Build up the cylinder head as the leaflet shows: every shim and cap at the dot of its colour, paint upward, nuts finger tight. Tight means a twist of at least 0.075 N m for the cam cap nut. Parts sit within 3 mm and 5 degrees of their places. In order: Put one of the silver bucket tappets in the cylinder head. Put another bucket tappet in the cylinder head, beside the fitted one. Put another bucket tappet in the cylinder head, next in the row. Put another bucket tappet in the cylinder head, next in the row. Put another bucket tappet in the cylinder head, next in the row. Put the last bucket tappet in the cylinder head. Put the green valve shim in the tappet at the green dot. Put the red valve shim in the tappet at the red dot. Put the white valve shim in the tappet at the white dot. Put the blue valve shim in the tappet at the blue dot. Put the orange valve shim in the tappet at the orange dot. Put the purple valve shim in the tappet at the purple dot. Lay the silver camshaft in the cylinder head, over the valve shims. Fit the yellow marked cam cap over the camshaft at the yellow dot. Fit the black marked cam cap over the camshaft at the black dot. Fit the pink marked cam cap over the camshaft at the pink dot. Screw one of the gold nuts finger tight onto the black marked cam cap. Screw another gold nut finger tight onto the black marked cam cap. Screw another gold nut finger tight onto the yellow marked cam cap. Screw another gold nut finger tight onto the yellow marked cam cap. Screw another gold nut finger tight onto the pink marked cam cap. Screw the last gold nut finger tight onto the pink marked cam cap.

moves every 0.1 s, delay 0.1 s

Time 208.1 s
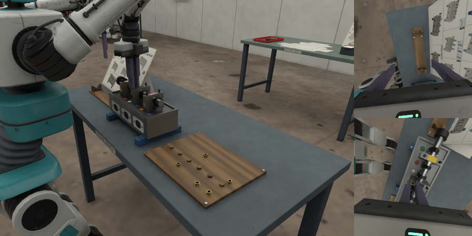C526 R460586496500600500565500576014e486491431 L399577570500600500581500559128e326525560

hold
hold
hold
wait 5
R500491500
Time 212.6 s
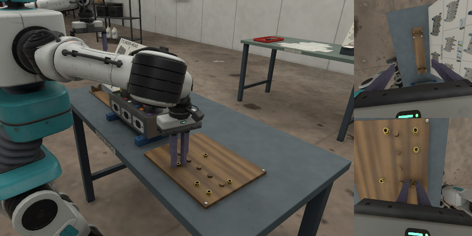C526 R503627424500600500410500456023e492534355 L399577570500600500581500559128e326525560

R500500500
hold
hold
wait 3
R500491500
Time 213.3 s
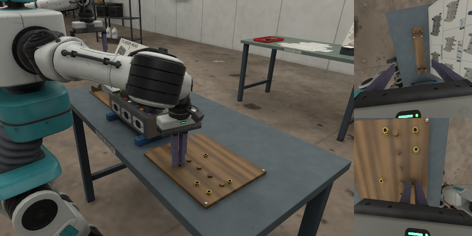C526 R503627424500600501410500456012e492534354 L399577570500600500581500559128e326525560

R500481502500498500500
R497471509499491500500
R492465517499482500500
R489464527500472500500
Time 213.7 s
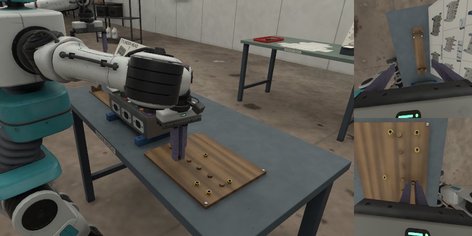C526 R502617427500600500415500448012e493533355 L399577570500600500581500559128e326525560

R487467534500465500500e517486527
R485468537500461500500
R484468537500461500500
R485467537500461500500
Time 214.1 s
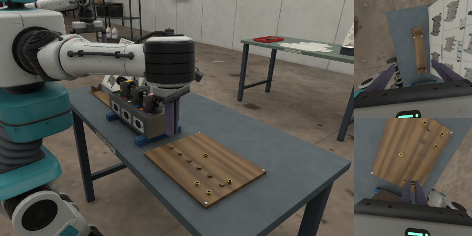C526 R496602442500600500454500411012e500525369 L399577570500600500581500559128e326525560

R486468537500461501500
R486469538500461501500
R485470539500461500500e505478542
R483474541500460500500
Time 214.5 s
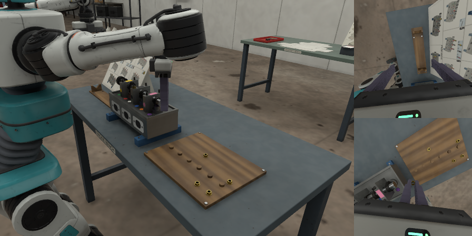C526 R490590456500600500505500400012e503519383 L399577570500600500581500559128e326525560

R482478543500459500500
R482485545500459500500
R482490547501459500500e495493548
R481496548501460500500e492495548
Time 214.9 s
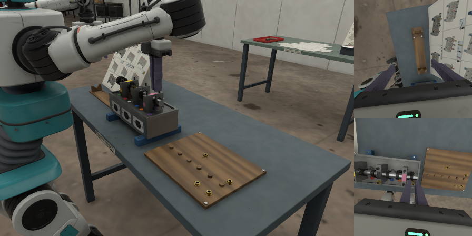C526 R483580475500600499562499422012e504512404 L399577570500600500581500559128e326524560

R481499547501461500500
R483502545501463500500
R485505540501468500500
R489508528501478500500
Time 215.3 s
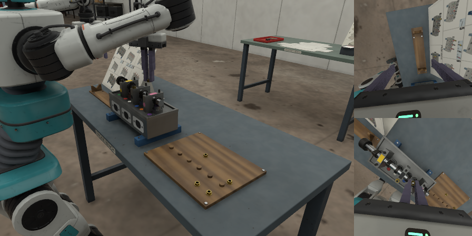C526 R473579498500600499597500476012e498513430 L399577570500600500581500559128e326525560

R495509516501487500500
R499506506501494500500
R500502501
hold
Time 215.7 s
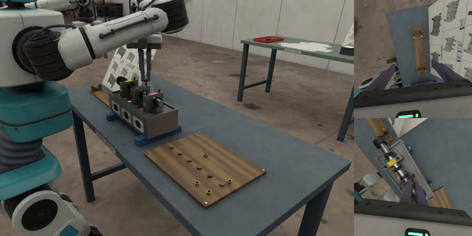C526 R471582504500600500600500493012e497514434 L399577570500600500581500559128e326525560

hold
hold
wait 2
R500503501
R500506501
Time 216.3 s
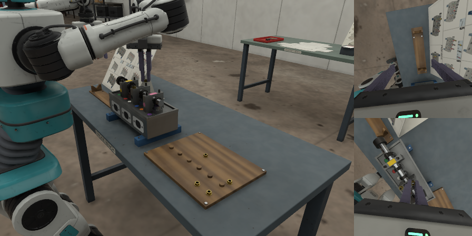C526 R471583504500600500600500493012e497515434 L399577570500600500581500559128e326525560

R500508500
R500507500
R500504500
hold
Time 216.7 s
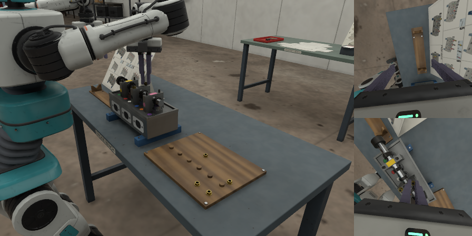C526 R471585504500600500600500493012e497516434 L399577570500600500581500559128e326525560

hold
R500501500500524500500e498493500
R500501500500549500500
R500501500500558500500
R500501500500558500500
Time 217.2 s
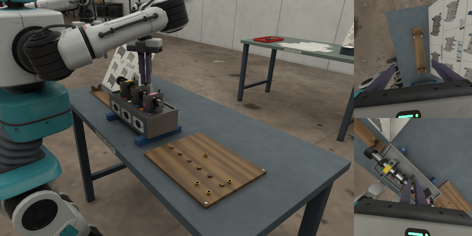C526 R471585504500600500591500458012e496514434 L399577570500600500581500559128e326525560

R500501500500558499500
R500501500500559499500e496489500
R500501500500559500500
R500501500500558500500
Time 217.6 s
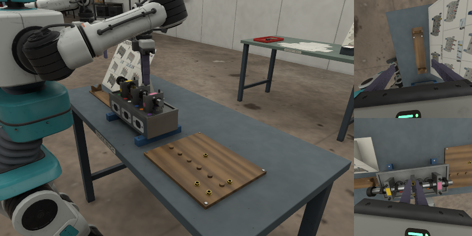C526 R471585504500600500513500401012e495509434 L399577570500600500581500559128e326525560

R500501500500558500500e495489501
R500501500500559500500
R500501500500559500500
R500500500500558500500
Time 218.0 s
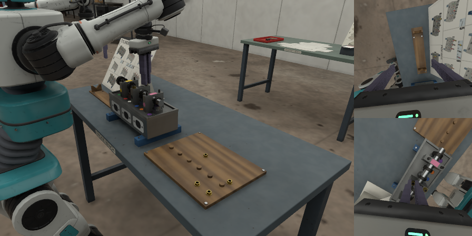C526 R471585504500600500431499427012e493505434 L399577570500600500581500559128e326525560

R500500500500558499500e493487500
R500500500500558499500
R500500500500558499500
R500500500500558499500
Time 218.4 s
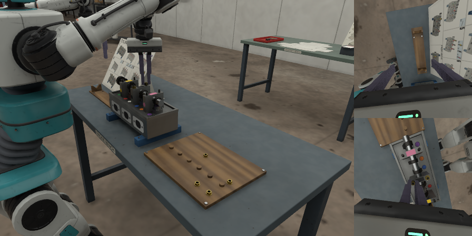C526 R471585504500600500400500507012e490500434 L399577570500600500581500559128e326525560

R500500500500558499500e490485501
R500500500500558499500
R500500500500559499500
R501500500500559499500e487484503
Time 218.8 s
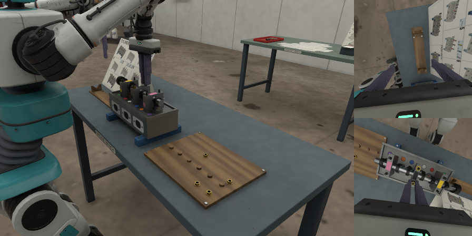C526 R471585504500600500442500582012e486494435 L399577570500600500581500559128e326525560

R501500500500558499500
R501500500500558499500e490489502
R501500500500558499500e496497501
R501500500500555500510e499500500
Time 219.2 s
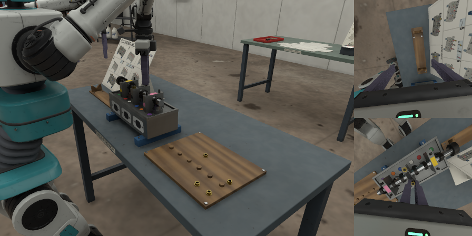C526 R471585505500600500517500599012e482490436 L399577570500600500581500559128e326524560

R501500500500534500507
R501500500500512500500
hold
hold
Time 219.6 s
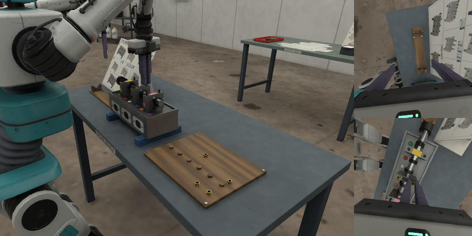C526 R471585505500600500564500576022e482489435 L399577570500600500581500559128e326525560

hold
R499500500500495499500
R499500500500475500500
R499500500500454500500
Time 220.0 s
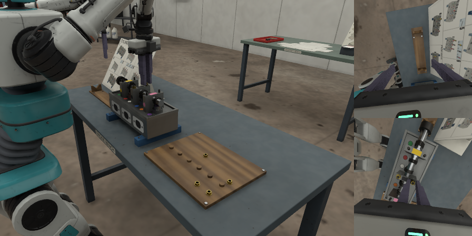C526 R471585505500600500558500581019e483491435 L399577570500600500581500559128e326525560

R501500500500445500500
R500500500500443500500
R500501500500443500500
R500501500500443500500
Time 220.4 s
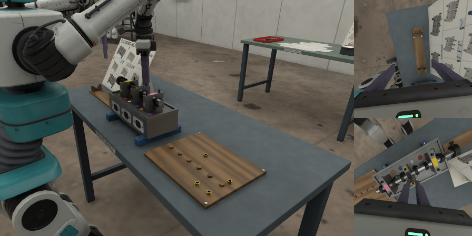C526 R471585504500600500479500598019e488497434 L399577570500600500581500559128e326525560

R500500500499443500500
R500500500500443500500e506510500
R500500500500443501500
R500500500500443500500
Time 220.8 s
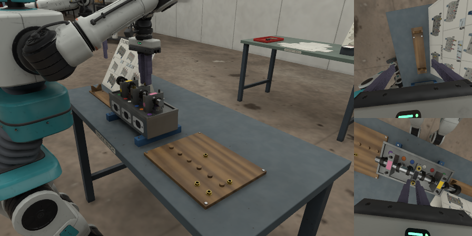C526 R471585505500600500417500556019e491501434 L399577570500600500581500559128e326525560

R500500500500443500500
R500500500500443500500
R500500500500443500500e504509500
R500500500500442500500
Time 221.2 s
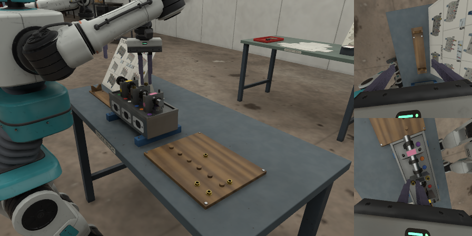C526 R471585505500600500407500463019e494507434 L399577570500600500581500559128e326525560

R499500500499442500500
R500501500499443500500
R500501500500443500500e503507500
R500500500500443501500
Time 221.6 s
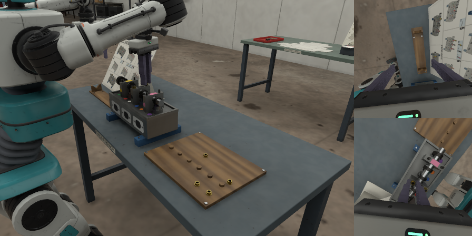C526 R471585504500600500459500409019e495511434 L399577570500600500581500559128e326525560

R500499500499443500500
R500500500500443500500
R500501500500443500500e502506500
R500500500500443500500
